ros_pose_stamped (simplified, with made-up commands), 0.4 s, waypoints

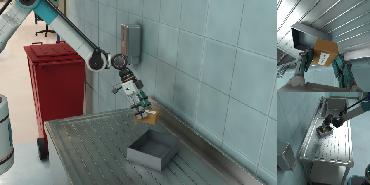R 700 -381 162, 34 -38 -86, 72 69 -2, 66. Camera 86 -1537 760, 42 83 -36, 90 -44 4
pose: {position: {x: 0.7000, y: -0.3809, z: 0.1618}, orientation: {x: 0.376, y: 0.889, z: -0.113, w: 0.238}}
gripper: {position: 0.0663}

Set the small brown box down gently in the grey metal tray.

pose: {position: {x: 0.6914, y: -0.4866, z: 0.1324}, orientation: {x: 0.446, y: 0.851, z: -0.128, w: 0.248}}
gripper: {position: 0.0584}
